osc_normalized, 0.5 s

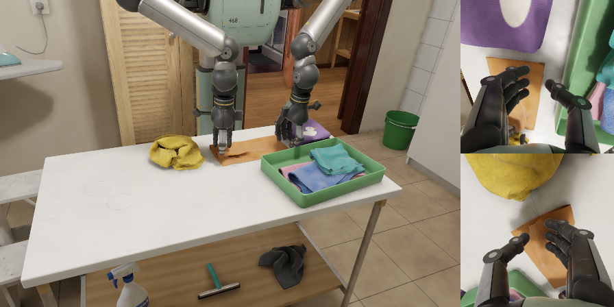R 467 -230 842, -4 0 -100, -92 39 4, 25, tips 0 -22 145, 23 21 146, 0 21 146, -23 21 146. L 517 -9 852, -16 -1 -99, 99 2 -16, 25, tips 0 22 145, 23 -21 146, 0 -21 146, -23 -21 147. Base. Camera 1327 -592 1374, -78 36 -51, 40 92 3

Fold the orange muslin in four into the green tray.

[0.026, -0.022, 0.247, -0.013, -0.040, -0.012, 0.42, 0.000, -0.046, 0.001, 0.000, 0.041, 0.001, 0.000, 0.042, 0.000, 0.000, 0.042, 0.000, -0.084, 0.004, 0.277, -0.016, -0.171, -0.179, 0.43, 0.000, 0.033, 0.001, 0.000, -0.032, 0.000, 0.000, -0.033, 0.000, 0.000, -0.033, 0.000, 0.000, 0.000, 0.000]
